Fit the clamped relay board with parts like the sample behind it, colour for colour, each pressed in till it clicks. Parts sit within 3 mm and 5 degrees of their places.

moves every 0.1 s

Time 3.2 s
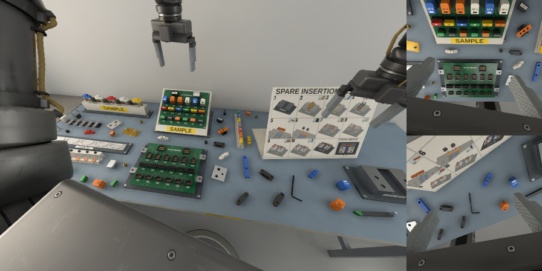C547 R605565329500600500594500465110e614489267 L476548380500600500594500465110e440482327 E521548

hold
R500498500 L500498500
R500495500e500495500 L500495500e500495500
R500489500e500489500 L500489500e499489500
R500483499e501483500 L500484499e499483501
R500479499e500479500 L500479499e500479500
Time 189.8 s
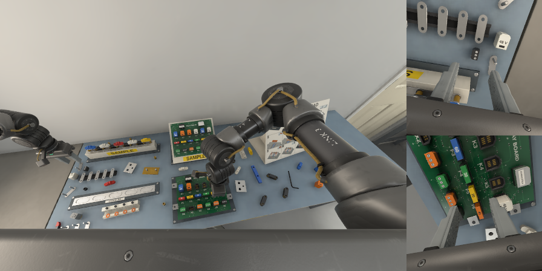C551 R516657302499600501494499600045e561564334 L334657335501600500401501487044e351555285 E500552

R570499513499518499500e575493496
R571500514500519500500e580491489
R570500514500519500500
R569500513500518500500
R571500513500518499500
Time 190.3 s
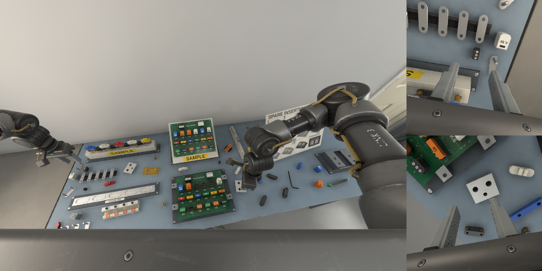C551 R549657309500600500525500597045e600560328 L334657335501600500401501487044e351555285 E500552

R571500514500519500500
R571500514500519500500
R571500514500519500500e563488449
R570500513500518499500
R569500514500518499500
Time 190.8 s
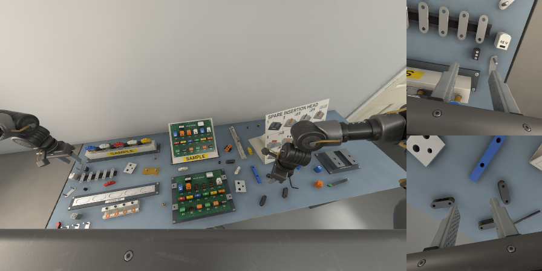C551 R580657315500600500551500586045e634556305 L334657335500600500401500487044e351555285 E500552

R570500514500518500500
R570500514500519500500
R570500514500519500500e525494460
R571500514500519499500e518494468
R570500514500518499500e513496474
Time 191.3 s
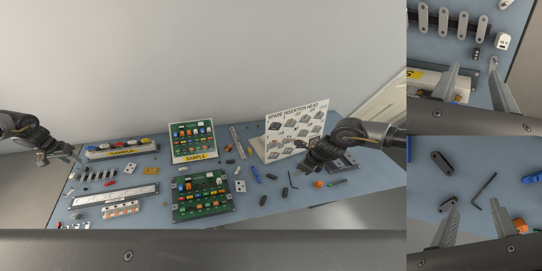C551 R617657322500600500577501563045e649553284 L334657335500600500401500487044e351555285 E500552

R569500514500518499500e509498480
R569500514501518499500e506499487
R569500514501518499500
R564499513500517500500
R556500511500515500500
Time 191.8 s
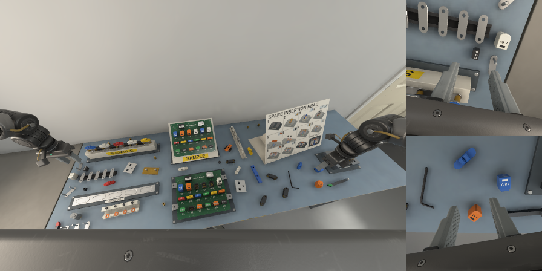C551 R651657329500600500593500538045e652553278 L334657335500600500401500487044e351555285 E500552

R540500508500511499500
R526500506500507499500
R513499503
hold
hold
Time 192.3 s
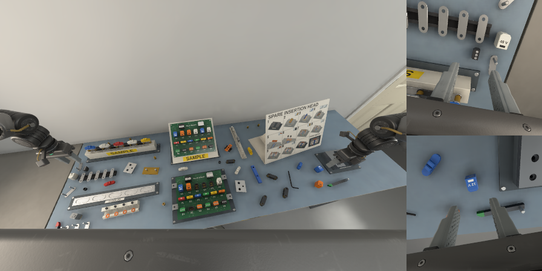C551 R663657331500600500596500527045e650554281 L334657335500600500401500487044e351555284 E500552

hold
R499508502500500500489 L500506500500500501482
R498518504 L499514501
R497532507500499500500 L499525501500499500500
R497541508 L498532502
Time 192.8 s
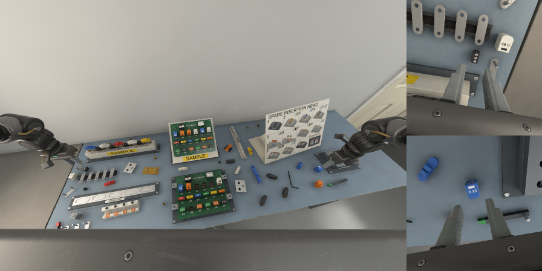C551 R663663333500600500596500528034e648558284 L333662335500600500401500487026e352558287 E500552

R497543506500498499500 L499538502500499500500
R498537503e487521514 L498539502
R499525501 L500534500
R500514500501500500500 L499525499
L500515499
